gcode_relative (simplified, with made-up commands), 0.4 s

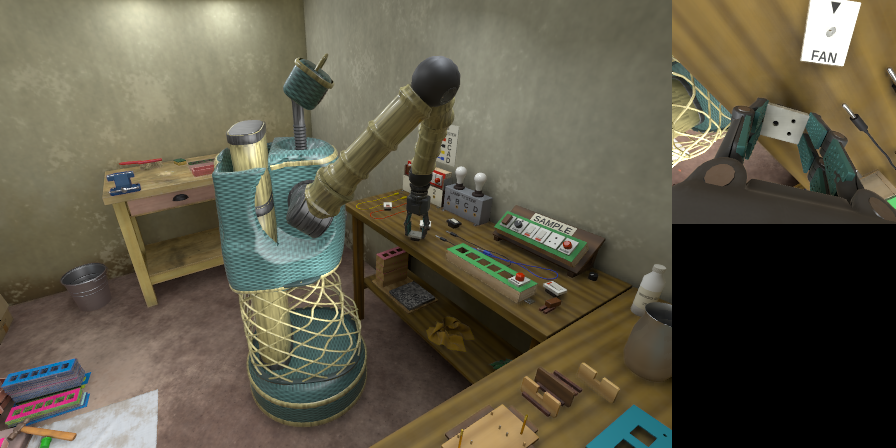R 479 -26 777, 0 0 -100, 87 -50 0, 52. Base. Camera 87 -1261 1444, 5 89 -44, 100 -8 -4

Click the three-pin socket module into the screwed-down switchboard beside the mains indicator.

G91 G1 X1.2 Y-2.3 Z18.5 A0.4 B-0.6 C-1.2 S37.1
